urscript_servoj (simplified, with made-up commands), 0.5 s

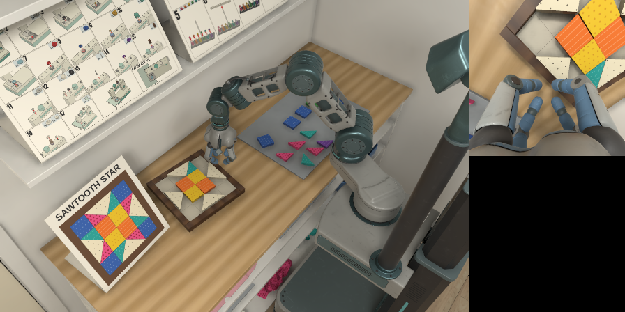R joints 23 -51 33 96 0 50 34, 586 133 68, 1 0 -100, 99 -11 1, 32, tips 0 -26 157, 25 0 158, 0 26 157, -25 0 158. Torso joints 531. Base. Camera -102 852 1229, 43 -49 -76, -76 -65 -1
servoj([0.4053, -0.8946, 0.5811, 1.6700, 0.0019, 0.8774, 0.5932])
rq_move(204)
set_thumb([0.000, -0.026, 0.157])
set_index([0.025, 0.000, 0.158])
set_middle([0.000, 0.026, 0.157])
set_ring([-0.025, 0.000, 0.158])
set_torso([0.531])
set_base([0.000, 0.000, 0.0000])

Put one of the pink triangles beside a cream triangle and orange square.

servoj([0.8137, -1.1497, 0.2694, 2.1917, -0.0017, 0.6744, 0.3729])
rq_move(203)
set_index([0.026, 0.000, 0.158])
set_ring([-0.026, 0.000, 0.158])
set_base([0.000, 0.000, -0.0004])
